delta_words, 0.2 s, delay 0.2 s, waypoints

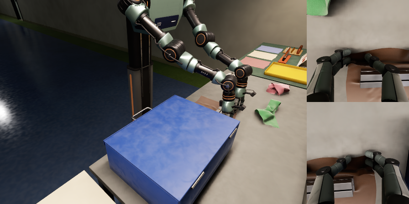R 405 619 756, 15 98 -14, -66 0 -75, 33, tips 0 -25 146, 12 25 147, -12 25 147. L 509 619 901, 6 99 -9, -67 -3 -75, 33, tips 0 25 146, 12 -24 147, -12 -25 147. Base. Camera 1458, 0 54 84, 100 0 0

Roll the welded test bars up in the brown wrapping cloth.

R right 3 down 2 away 4 tipaway 1 tipleft 1 close 1t500500500i500500500m500499500 L left 3 near 4 tipaway 0 open 1t500501500i500500500m500500500 B499500500
